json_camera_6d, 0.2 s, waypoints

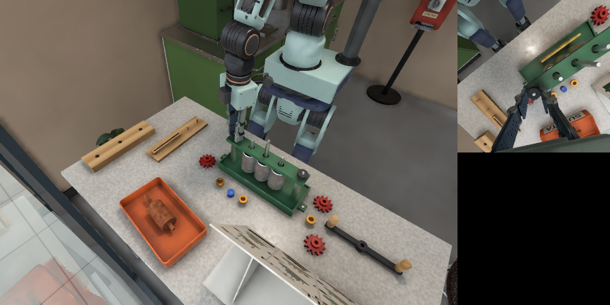R 21 -65 752, -2 66 75, 50 65 -57, 28. Base. Camera 671, 2 -67 -75
{"arm": {"position": [0.021, -0.065, 0.752], "rotation": [0.866, -0.362, 0.346, 0.500, 0.654, -0.567], "gripper": 0.028}, "base": [0.000, 0.000, 0.000]}

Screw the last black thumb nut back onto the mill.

{"arm": {"position": [0.019, -0.062, 0.750], "rotation": [0.999, 0.004, 0.032, 0.018, 0.743, -0.669], "gripper": 0.022}, "base": [-0.001, 0.000, 0.000]}
